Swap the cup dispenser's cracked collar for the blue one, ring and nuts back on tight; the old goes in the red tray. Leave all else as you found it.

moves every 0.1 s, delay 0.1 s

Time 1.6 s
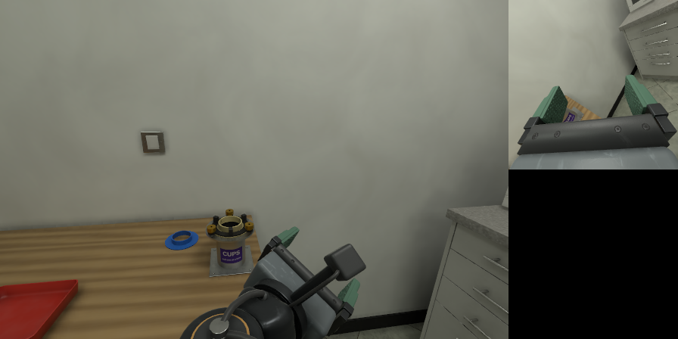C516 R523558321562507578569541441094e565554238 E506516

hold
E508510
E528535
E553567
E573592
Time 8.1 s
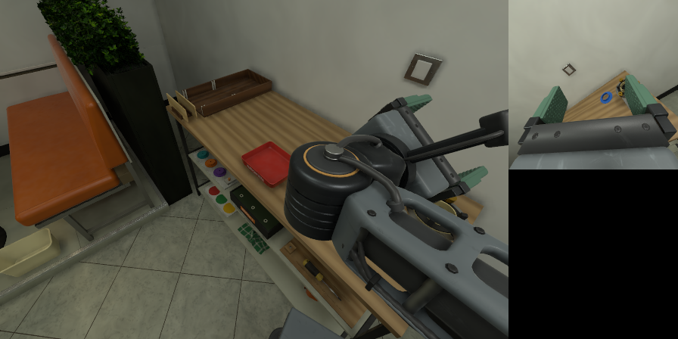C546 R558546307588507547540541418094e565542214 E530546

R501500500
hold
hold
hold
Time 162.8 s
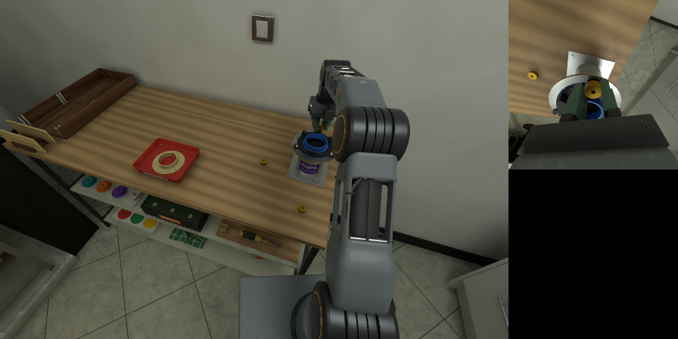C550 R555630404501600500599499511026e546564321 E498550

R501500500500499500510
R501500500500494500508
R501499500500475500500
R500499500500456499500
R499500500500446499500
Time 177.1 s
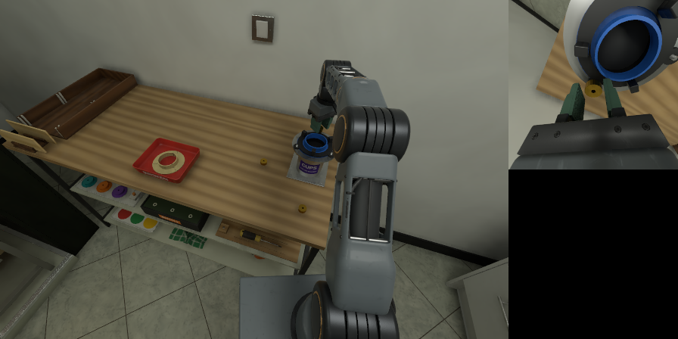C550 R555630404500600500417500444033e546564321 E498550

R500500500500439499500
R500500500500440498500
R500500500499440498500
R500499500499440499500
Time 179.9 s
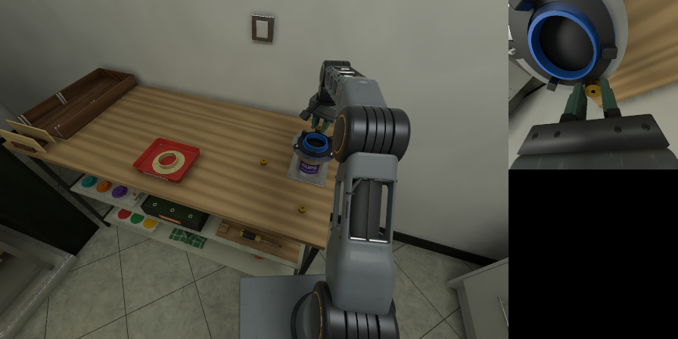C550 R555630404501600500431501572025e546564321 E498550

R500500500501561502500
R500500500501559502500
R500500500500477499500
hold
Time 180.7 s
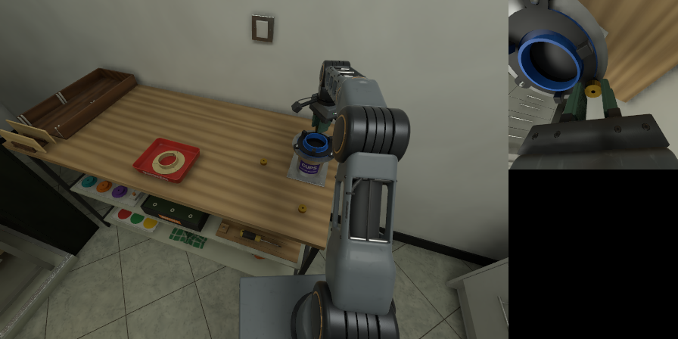C550 R555630404501600500460500592026e546564321 E498550

R500500500500511500500
R500500500500515501500
R500500500500516501500
R501500500500516500500
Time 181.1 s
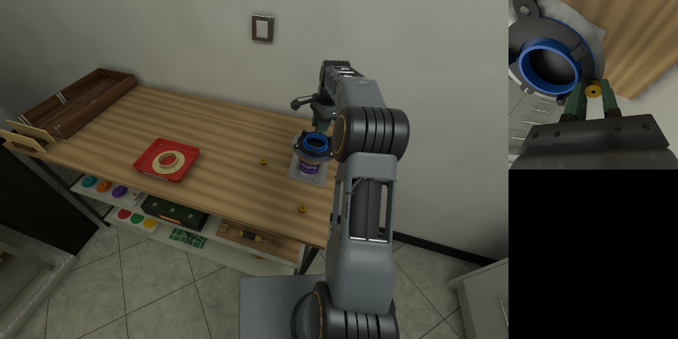C550 R555630404500600500474501597026e546564321 E498550

R500500500500514500500
R500500500500509500500
hold
hold
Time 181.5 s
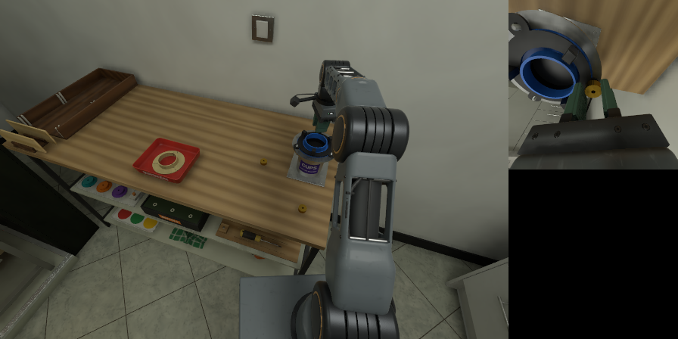C550 R555630404501600499489501599025e546564321 E498550

R500500500501505500500
R500500500501510501500
R500500500500512501500
R501500500500512500500
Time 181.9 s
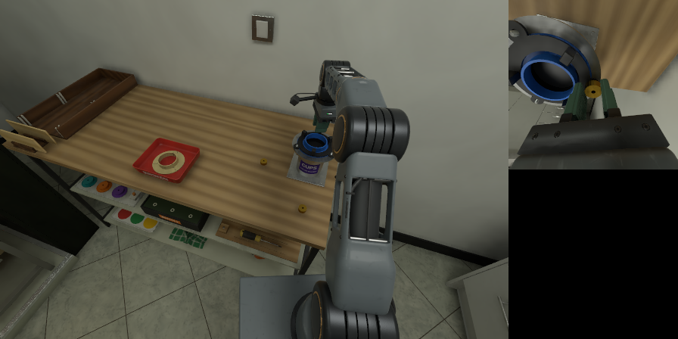C550 R555630404500600500498500600025e546564321 E498550

R500500500500509500500
hold
hold
R500500500500501500515
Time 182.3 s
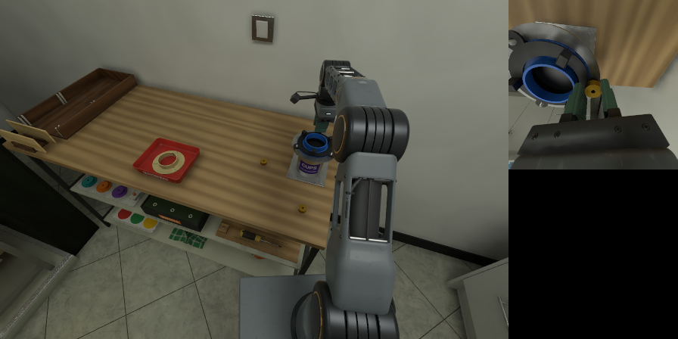C550 R555630404500600499506501600026e546564321 E498550

hold
hold
hold
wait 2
R500498500
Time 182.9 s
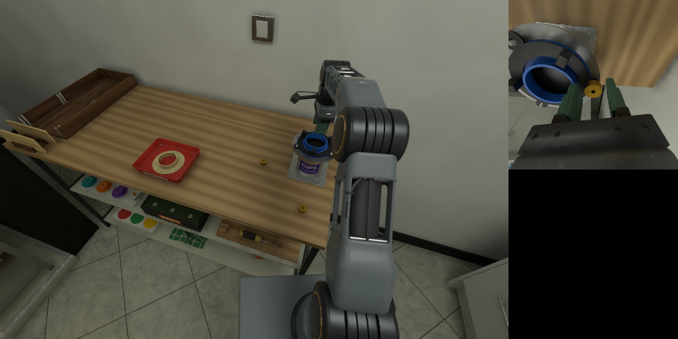C550 R555630404500600499507501600041e546564321 E498550

R500490499
R499482495501497500503
R494478479500480500500
R489479462500462499500
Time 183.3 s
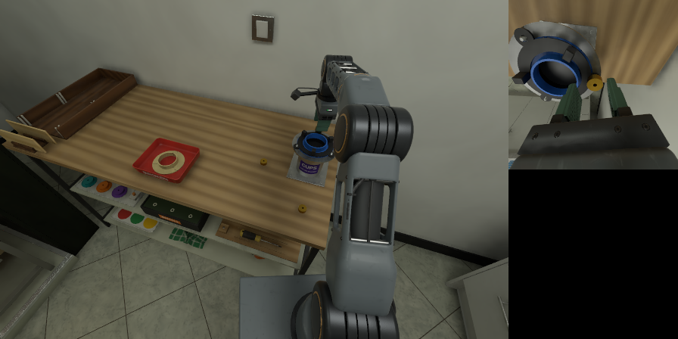C550 R555625402500600500502500600044e546562320 E498550

R486482452500453499500
R486486450499451499500
R485492449499451499500
R485497447499451499500
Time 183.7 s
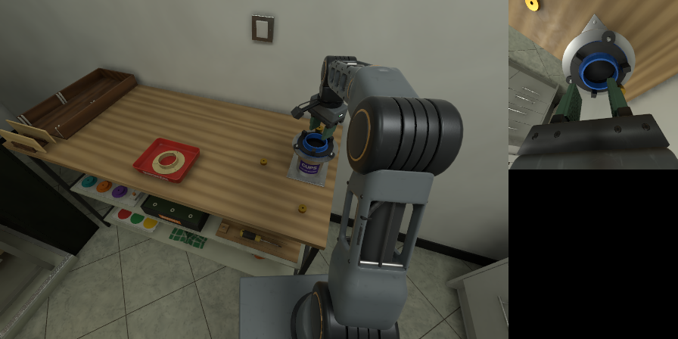C550 R549618382501600501438500579044e543548302 E498550

R485507448499451499500
R486518452498451499500
R488528460498449499500
R491533467499448499500
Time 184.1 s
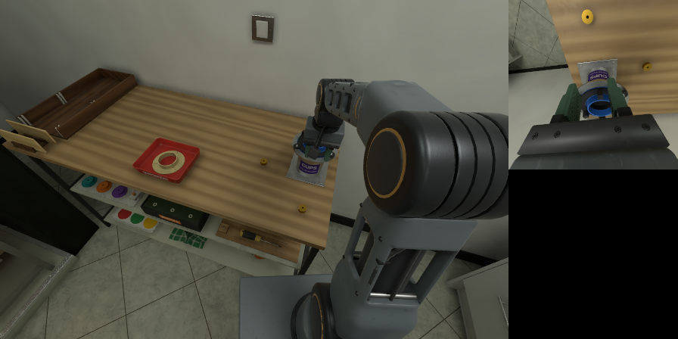C550 R544621363501600501404500526044e540539284 E498550

R492540471499449499500
R492546473499450499500
R493549474499450499500
R493547476499452499500
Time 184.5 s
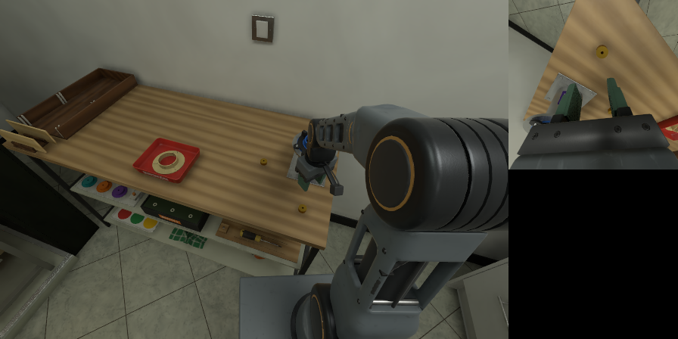C550 R540641348501600500417500445044e539538280 E498550

R495537483500466500500
R497526491500481500500
R499514496500492500500
hold
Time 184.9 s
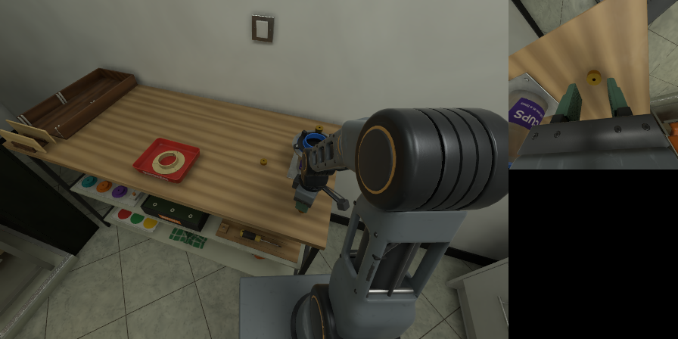C550 R538655342500600500448500415044e539540286 E498550

hold
hold
R500510501
R500519501
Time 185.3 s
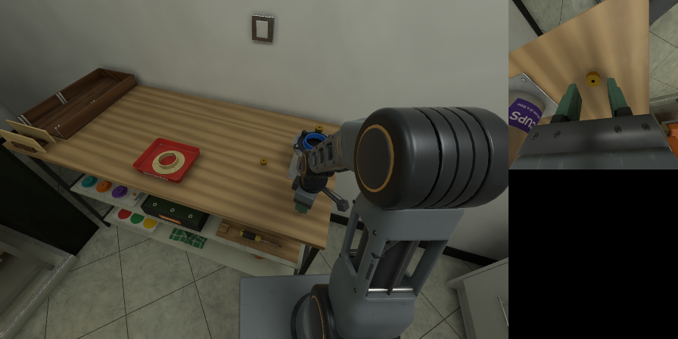C550 R538656342500600500449500414044e539540287 E498550

R500519501
R500513500
R500507500
R500503500
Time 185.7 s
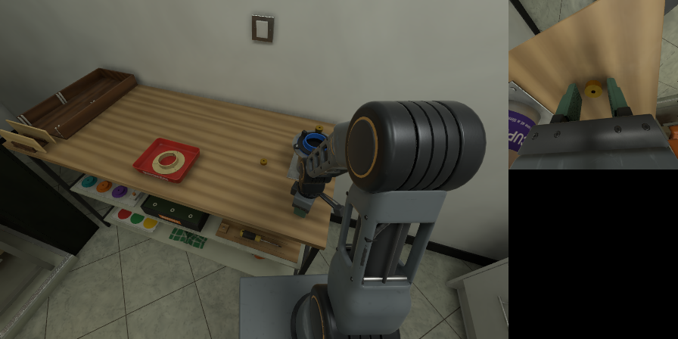C550 R538663342500600500448500414044e539543293 E498550

hold
R500500500500500500472
hold
hold
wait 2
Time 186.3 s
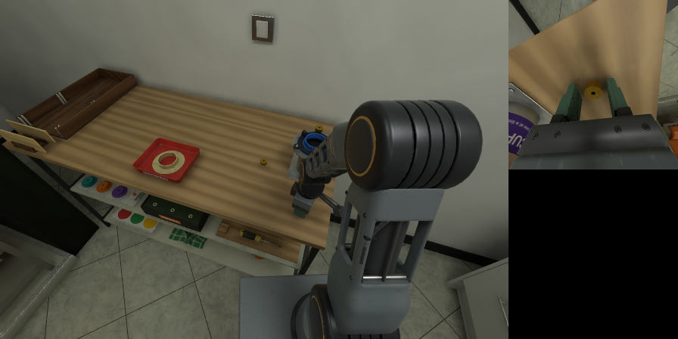C550 R538663342500600500448500414039e539543294 E498550

hold
hold
hold
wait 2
R501489501500497500500
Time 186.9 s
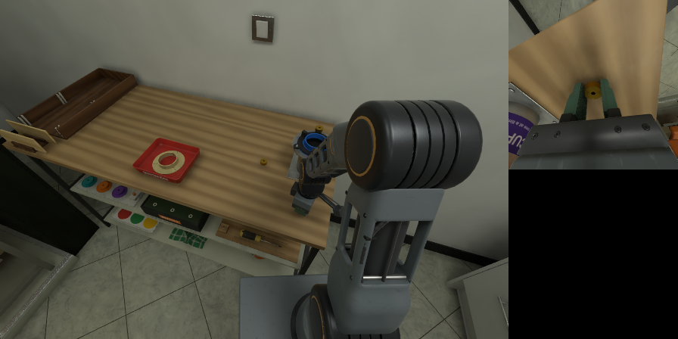C550 R538663342500600500448500414025e539543294 E498550

R503476503500493500500
R506462507500483500500
R509453513500472499500
R511448516499467499500
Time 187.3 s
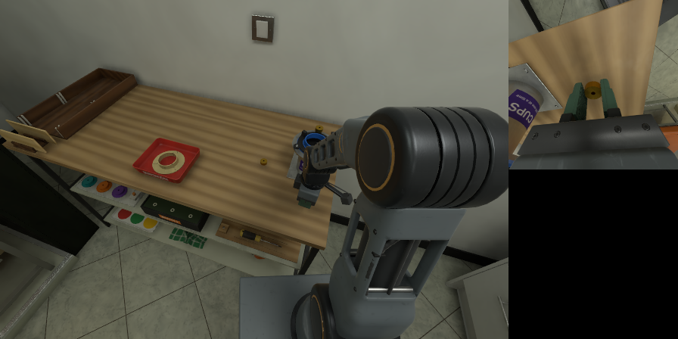C550 R539654344500600500460500408025e539540287 E498550

R512448516499466499500
R512449517500464499500
R514451520500463499500
R518456526500462499500
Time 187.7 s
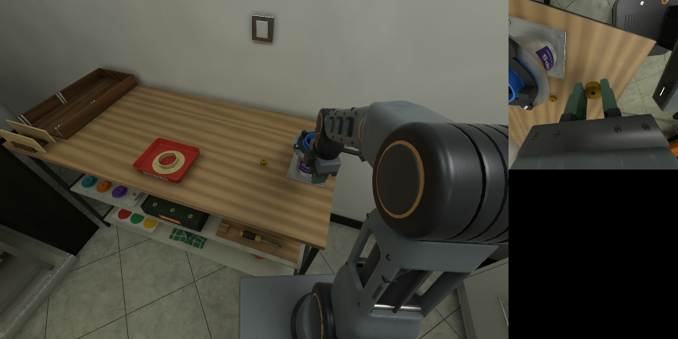C550 R544629352500600500517500401025e540538278 E498550

R522463532499462499500
R526477538499464499500
R528493542500465499500
R525513537500464499500
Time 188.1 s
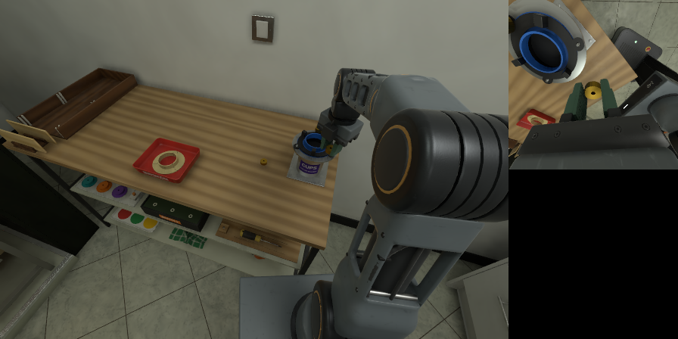C550 R554616366500600499566500425025e542539284 E498550

R519528528500466499500
R510529515501478499500
R504523506
R500512500
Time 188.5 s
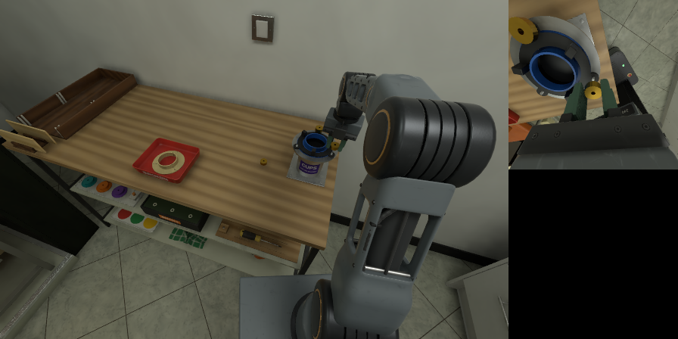C550 R561626376500600500590500456025e546545297 E498550

R500504500500500500500
hold
hold
R499502500
R499504500
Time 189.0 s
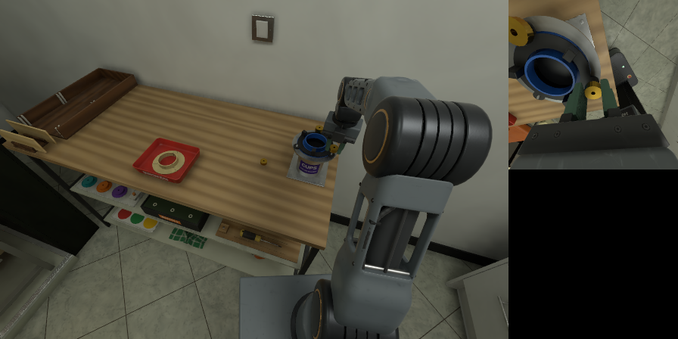C550 R561628376500600500590500456025e546546298 E498550

R500504500
R500504500
R500503500
R500504500
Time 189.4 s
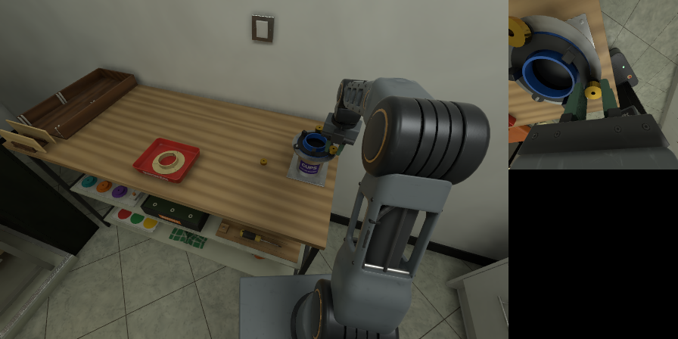C550 R561629376500600500590500456025e546546299 E498550

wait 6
R500504499
hold
R499503500
hold
R499504501
R500504501
hold
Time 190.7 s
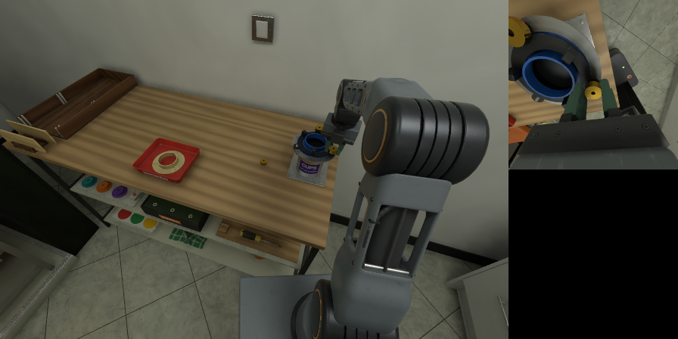C550 R561629377501600500590500456025e546546299 E498550

R501503501
R501503500
R501503499
R502504498
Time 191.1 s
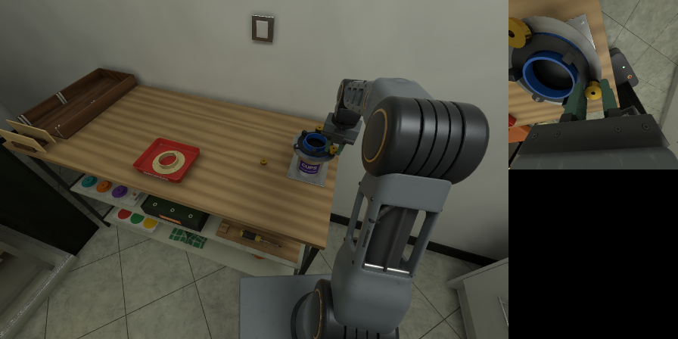C550 R561629377500600500590500456025e546546299 E498550

R501504498
R500504497
R500503497
R500503498
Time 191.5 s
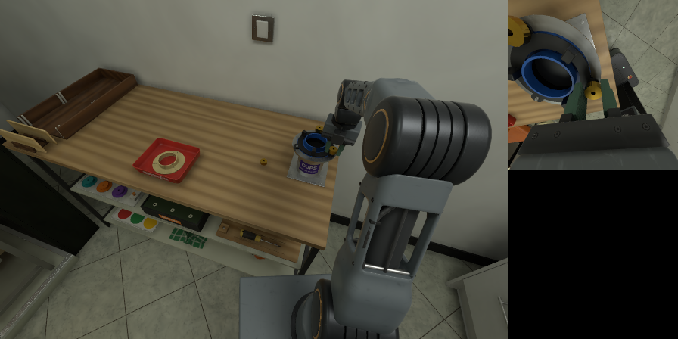C550 R561630376500600501590501456026e546546299 E498550

R500502499
R500502499500500500500
R500503500
hold
R500504500500500501500
hold
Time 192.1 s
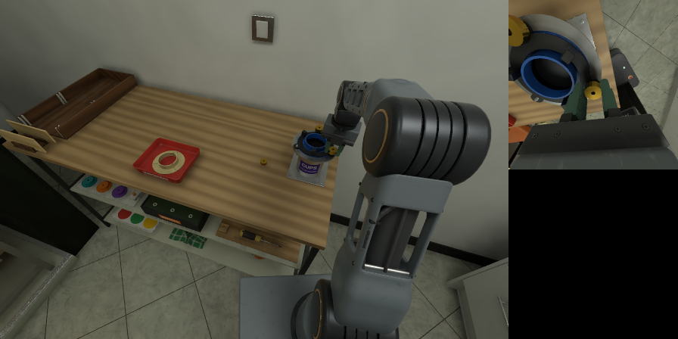C550 R561630376500600501590501456025e546546299 E498550

hold
R500504500500500500500
hold
R501503500
R500503499
hold
R499503500
hold
R500504501
hold
R500503501
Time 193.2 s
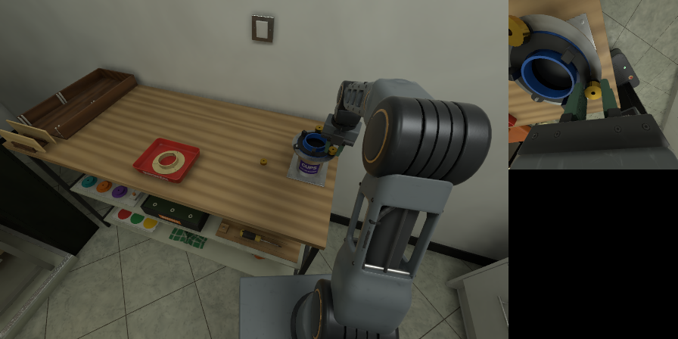C550 R561630376500600501590501456025e546546299 E498550

hold
R502503501
hold
R501504500
R502504500
R502503499
R501503498
hold
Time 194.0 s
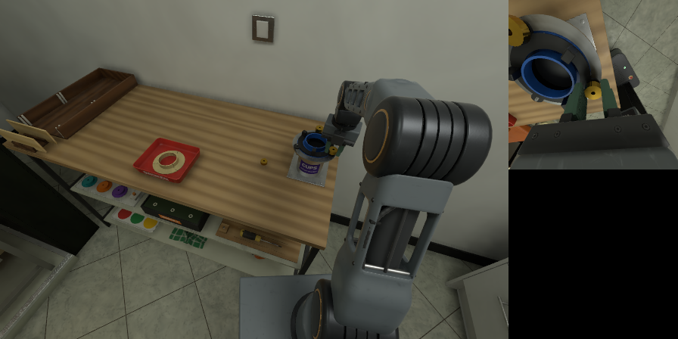C550 R561630376499600501590501456025e547546299 E498550

R500504498
hold
R499504497
R499503498
R498503498
R498504499
hold
R497504500
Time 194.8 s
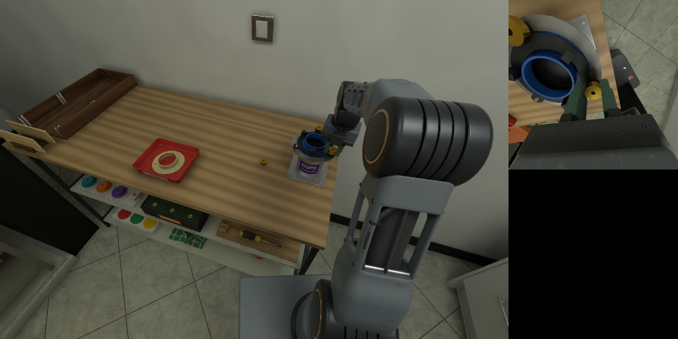C550 R560630376500600502590501456025e546546298 E498550

R497503501
R498503501
R498504502
R498503503
hold
R500503504
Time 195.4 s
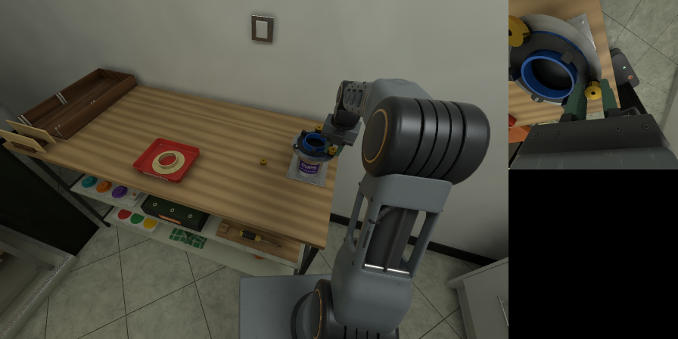C550 R560630376500600501590501456025e546546299 E498550

hold
R501504504
R500501501500500500500
hold
